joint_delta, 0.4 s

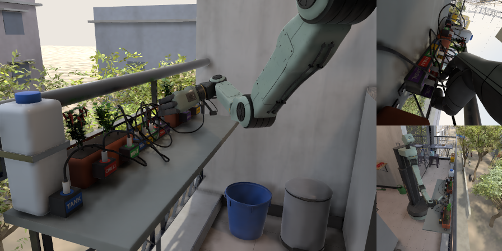R joints 31 39 62 76 -101 -155, 738 -115 81, 81 44 -39, -45 89 7, 8, tips 22 37 129, 23 76 131, 8 52 89, -13 48 80. Torso joints 536. Base. Camera -155 613 371, 68 -68 -28, -70 -71 0

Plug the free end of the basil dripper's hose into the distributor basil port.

R525469564506475535505t500496500i499504500m500500500r500500499 B500500500
